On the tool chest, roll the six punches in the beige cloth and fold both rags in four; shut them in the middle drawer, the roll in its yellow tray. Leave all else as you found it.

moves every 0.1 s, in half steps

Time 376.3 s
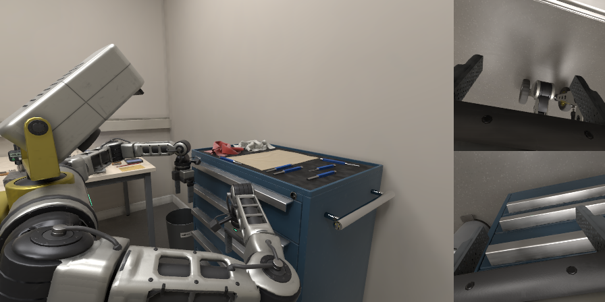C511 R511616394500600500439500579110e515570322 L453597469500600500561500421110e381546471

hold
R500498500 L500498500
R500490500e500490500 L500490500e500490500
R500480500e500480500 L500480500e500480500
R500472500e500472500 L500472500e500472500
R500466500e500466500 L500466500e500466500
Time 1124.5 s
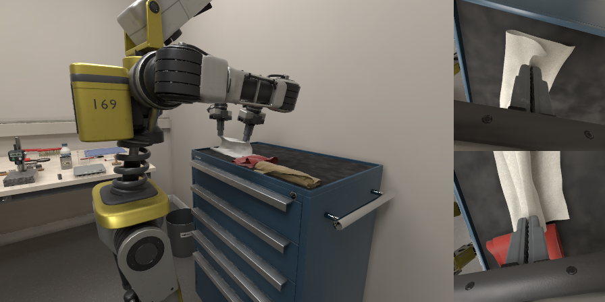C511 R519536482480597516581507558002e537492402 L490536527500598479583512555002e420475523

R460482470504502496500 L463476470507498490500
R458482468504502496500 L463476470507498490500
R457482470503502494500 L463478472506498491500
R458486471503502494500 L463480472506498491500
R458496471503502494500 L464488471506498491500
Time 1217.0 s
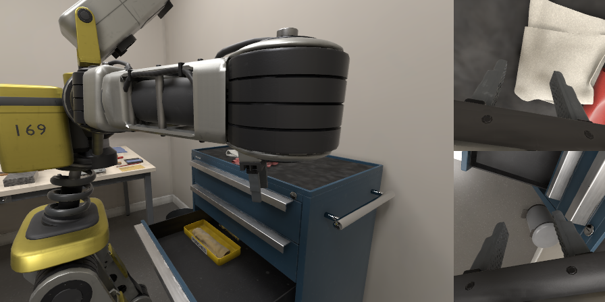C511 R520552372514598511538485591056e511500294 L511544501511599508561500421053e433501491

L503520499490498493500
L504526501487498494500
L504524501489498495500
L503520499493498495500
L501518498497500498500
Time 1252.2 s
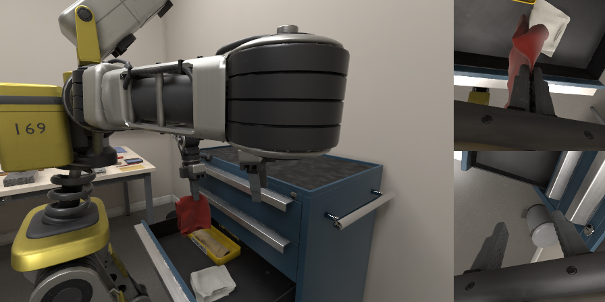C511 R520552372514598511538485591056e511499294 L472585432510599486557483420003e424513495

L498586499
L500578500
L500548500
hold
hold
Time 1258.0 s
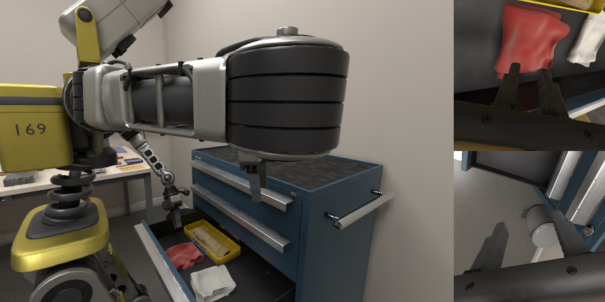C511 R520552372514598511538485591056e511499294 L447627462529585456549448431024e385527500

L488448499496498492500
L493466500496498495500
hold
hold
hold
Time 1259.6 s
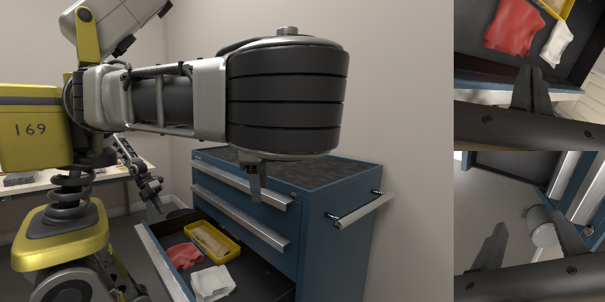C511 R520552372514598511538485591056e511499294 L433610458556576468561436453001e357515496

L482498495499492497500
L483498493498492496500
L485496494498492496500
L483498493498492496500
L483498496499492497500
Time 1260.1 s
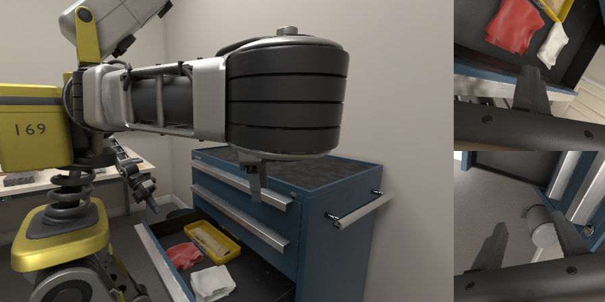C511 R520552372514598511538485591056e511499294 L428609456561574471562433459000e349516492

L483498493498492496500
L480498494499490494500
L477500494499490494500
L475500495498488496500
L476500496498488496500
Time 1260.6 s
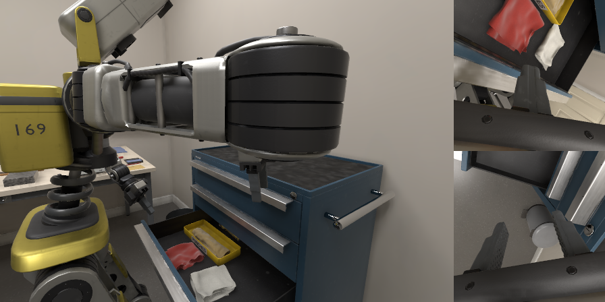C511 R520552372514598511538485591056e511499294 L423608455566571476562430466000e339517483

L473502494499488494500
L461506490497482491500
L450510485495474487500
L448514484493474485500e454506422
L454518485493476485500e476504454
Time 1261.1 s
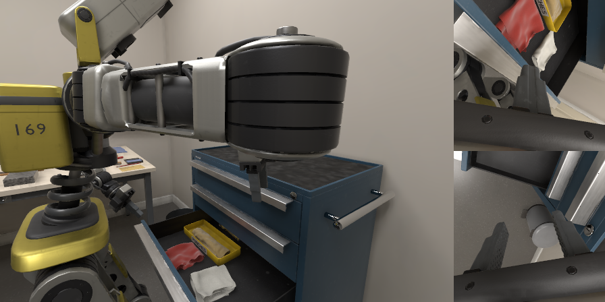C511 R520552372514598511538485591056e511499294 L411610451576563486560423480000e326518465

L461524490493474485500e490514472
L464530490493472485500e495524472
L472534491491472484500e501536474
L481540492491476484500e507544476
L490546493494486491500e516548484
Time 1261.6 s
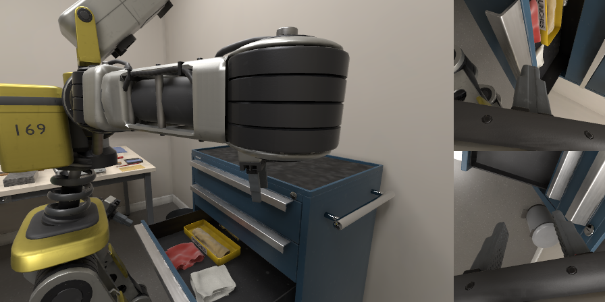C511 R520552372514598511538485591056e511499294 L403618449586551502551414500000e325526458

L495552489e521546495
L497554491e524546500
L498552492500500500500e524542500
L499532494e517526500
hold
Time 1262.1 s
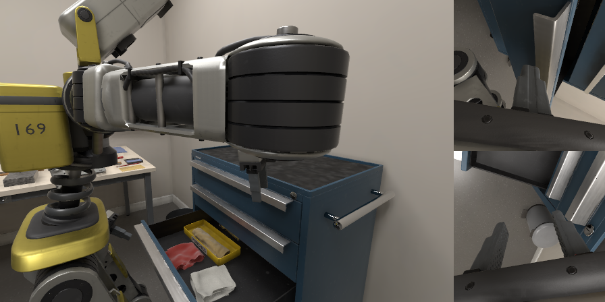C511 R520552372514598511538485591056e511499294 L402631447587549504549413502000e331537457

hold
L500500500
L502500501
L507500505
L513500509
L515500510
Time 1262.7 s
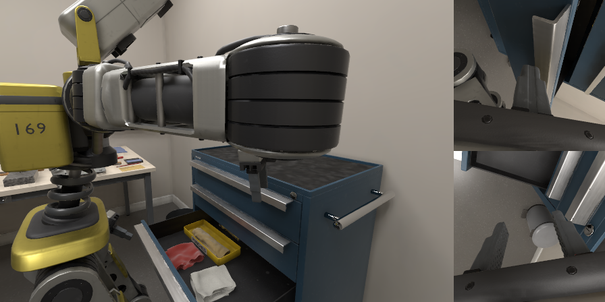C511 R520552372514598511538485591056e511499294 L403631448587550504550413502000e331537458

L512500508
L510500507
L510500510
L515498513
L520498514
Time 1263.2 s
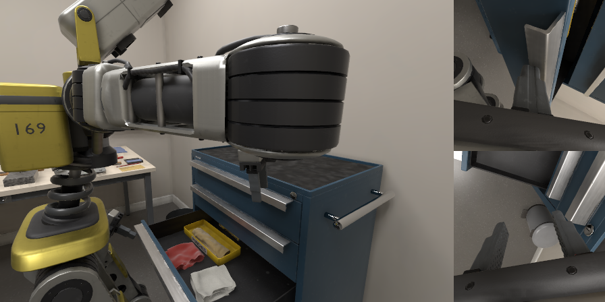C511 R520552372514598511538485591056e511499294 L406631449586550503550414502000e332537459

L530500520
L535500524
L540500527
L544500531
L549500534
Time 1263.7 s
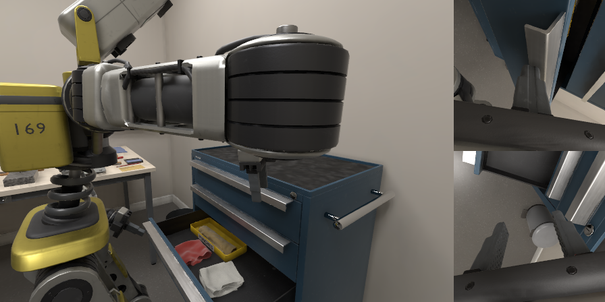C511 R520552372514598511538485591056e511499294 L414631455587550503550413502000e335539461

L551500535
L551500535
L551500535
L553500536
L553498536
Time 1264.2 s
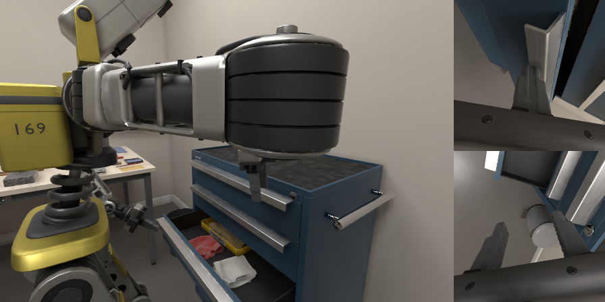C511 R520552372514598511538485591056e511499294 L426631464587550503550413502000e340543466

L553500536
L553500536
L553500536
L551500535
L551498535
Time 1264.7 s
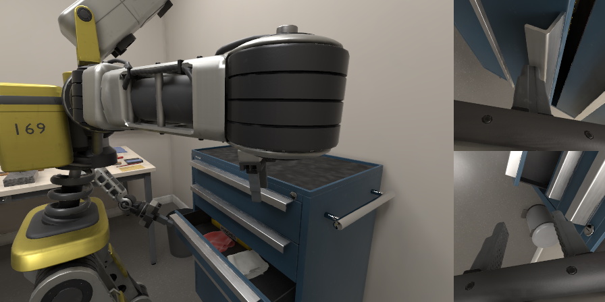C511 R520552372514598511538485591056e511499294 L439631473587550503550413502000e348546471

L551498535
L553498536
L553498536
L548500533
L541500528
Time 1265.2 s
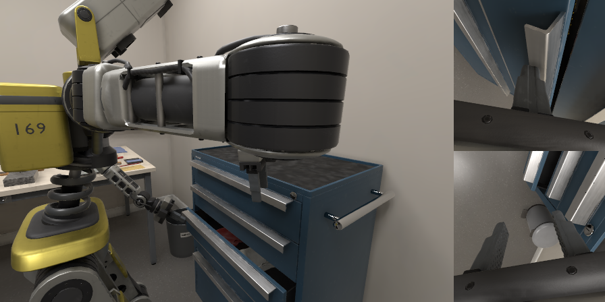C511 R520552372514598511538485591056e511499294 L452631482586550503550413502000e358549476

L531498522
L525498517
L521498515
L521498512
L518498510
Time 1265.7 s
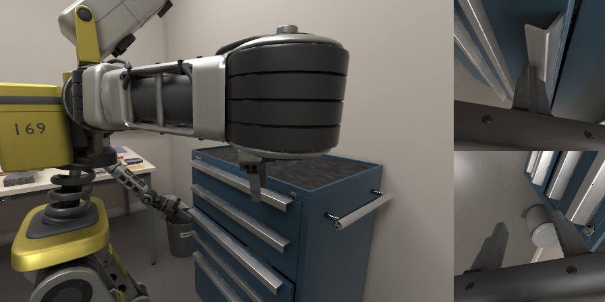C511 R520552372514598511538485591056e511499294 L457631486586550503550414502000e363549478

L514498507
L511498505
hold
hold
hold
L506498502
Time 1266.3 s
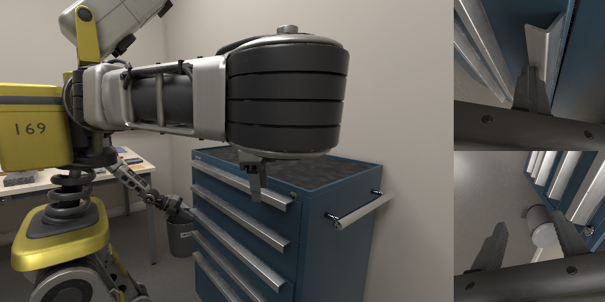C511 R520552372514598511538485591056e511499294 L459631487586550503550414502000e364550479

L509498504
L511500505
L509500504
L508500503
L504500505
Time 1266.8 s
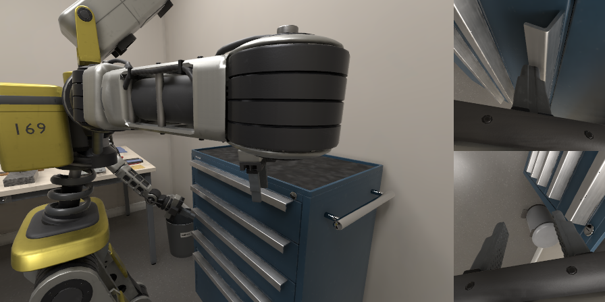C511 R520552372514598511538485591056e511499294 L461631488587550503550413502000e366550480

L504500505
L505500506
hold
hold
L496500499
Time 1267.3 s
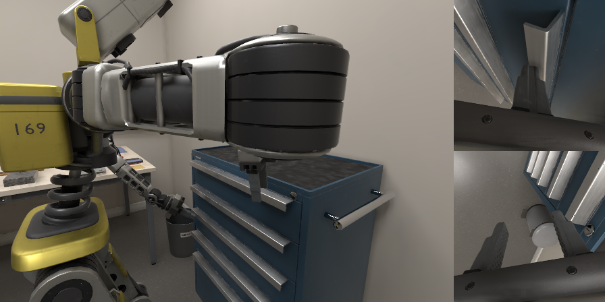C511 R520552372514598511538485591056e511499294 L461631489587550503550413502000e366550480

L484500491
L463496480
L449492475
L464494482
hold
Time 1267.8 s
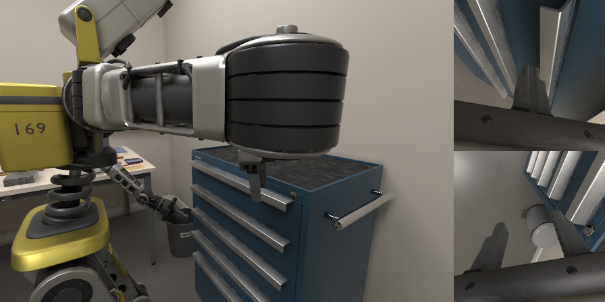C511 R520552372514598511538485591056e511499294 L453630484587550504550413502000e358548477

hold
hold
R499496484500500500540 L471492490500500500540
R499490470500500500540 L441484479500500500540
R499488463500500500540 L429480476500500500540
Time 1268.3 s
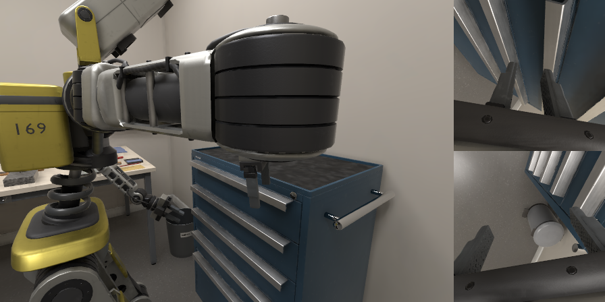C511 R520550368514598511538485591108e508499291 L445627482586550504550413502040e353545476

R499488463500500500513 L433480478500500500540e452462499
R499488463 L433480478500500500540e457460499
R500488461 L432480475501500498540e461460497
R499488463 L432480475
R499490466 L437482479500500500500
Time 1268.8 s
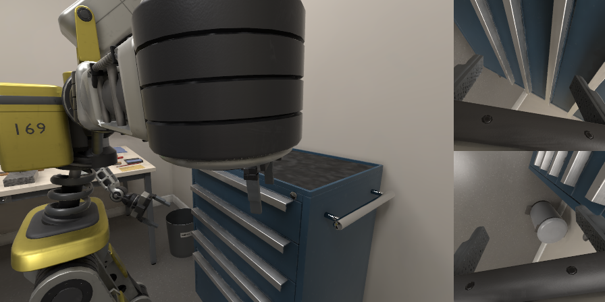C511 R520547358514598511537484591110e499497282 L426622475587550504550413502109e342534476

R500494478 L463488487
L487496494
hold
hold
hold
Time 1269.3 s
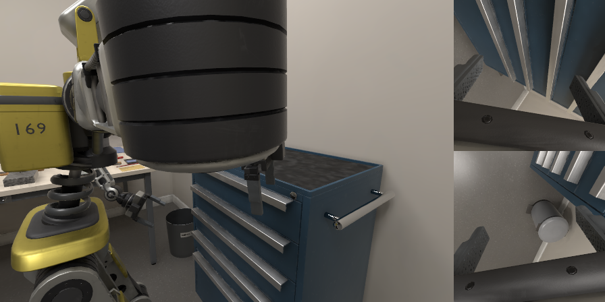C511 R520547356514598511538485591110e496497280 L423621474587550504550413502109e339531476

hold
hold
hold
hold
hold
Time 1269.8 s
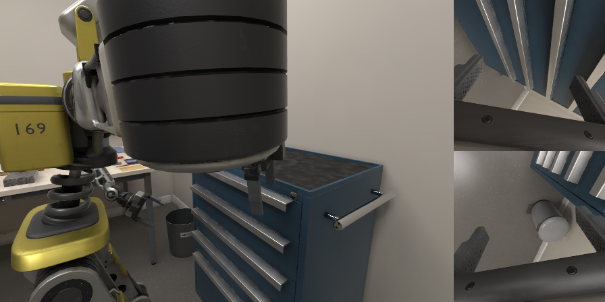C511 R520547356514598511538485591110e497497280 L423621474586550504550413502109e339531476

done
